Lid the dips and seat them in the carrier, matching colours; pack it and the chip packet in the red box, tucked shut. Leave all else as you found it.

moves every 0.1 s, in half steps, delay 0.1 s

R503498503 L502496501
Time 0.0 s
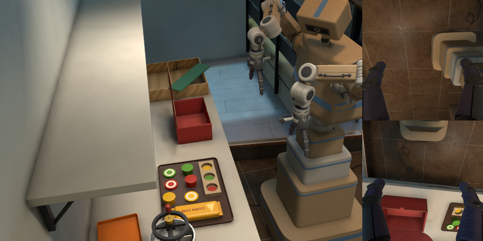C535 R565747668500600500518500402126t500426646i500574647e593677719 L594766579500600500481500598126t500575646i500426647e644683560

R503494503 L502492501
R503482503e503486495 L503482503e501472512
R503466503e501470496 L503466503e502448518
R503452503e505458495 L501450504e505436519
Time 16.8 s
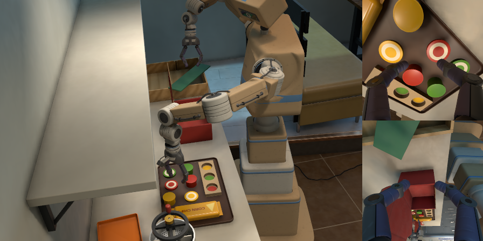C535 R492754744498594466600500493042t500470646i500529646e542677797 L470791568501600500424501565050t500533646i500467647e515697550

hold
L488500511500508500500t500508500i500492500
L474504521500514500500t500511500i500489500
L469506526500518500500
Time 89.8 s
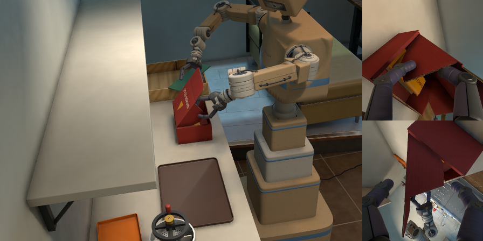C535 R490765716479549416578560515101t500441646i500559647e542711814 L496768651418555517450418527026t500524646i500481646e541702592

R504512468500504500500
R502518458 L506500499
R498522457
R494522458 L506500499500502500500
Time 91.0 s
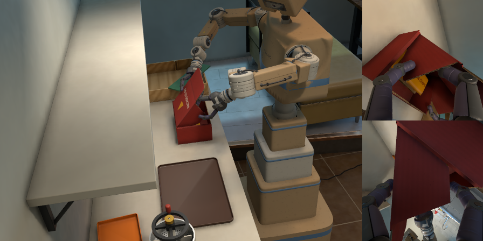C535 R489772702477549416579560513079t500450646i500545647e535717805 L497768651420558517450421536029t500524646i500479646e541698593

R500494498498504500500t500504500i500493499 L519486495482520492500t500506500i500492500
R500494498498504500500t500518500i500475497 L526484498505520497500
R499494494498502500500t500525498i500466494 L530484495521522501500t500501500i500499500
R500496494498502500500t500503499i500505500 L529482493526522504500
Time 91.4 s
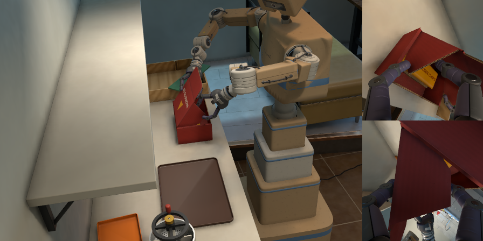C535 R488771702475548416579561510067t500452647i500536646e535718805 L502766650426563524453426549044t500530646i500470647e549701579

R499496496t500505499i500511501 L523484478532524504500
R500496498500502498500t500506499i500513501 L515486459536526503500
Rt500506500 L512464458544516493500
R504498501i500501500 L517440479552500470500
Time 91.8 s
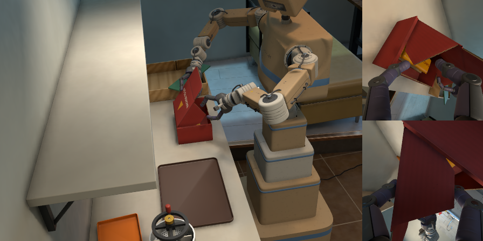C535 R487771701474547416580560508074t500454646i500545647e535718805 L506764645432554549460416537043t500530646i500470647e575712556

R505500503498500500500t500505500i500498500 L523410500559488446500
Ri500497500e500504498 L527384508561484429500e520432491
L529376509557484422500e512436497
Rt500505500 L527382510550482421500e503446503
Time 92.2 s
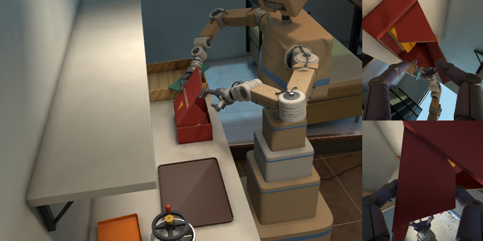C535 R487771702473546415579560508073t500455646i500545646e535718805 L511743645449553567427432498043t500530646i500471647e581700553

L518412514541482426500
L507452521534482436500
L494480543528478446500
L482494570522476449500
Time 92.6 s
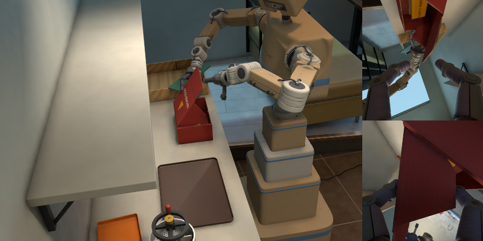C535 R487771701473546415579560508072t500456646i500544646e535718805 L515728649466554577406481472043t500530646i500471647e577695556

Rt500505500 L472502596519476452500
L468506613518476456500
Ri500499500 L468506619517478461500e407492581
L467506617514480466500e415498587
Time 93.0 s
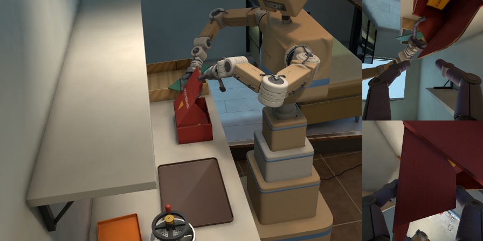C535 R487771701473546415579560508072t500456646i500544646e535718805 L508730670471554579413519455043t500530646i500471647e557693570

Ri500498500 L475506597509486477500e433502580
L482508579506490484500
R504498499 L497512554504494493500
L513516536
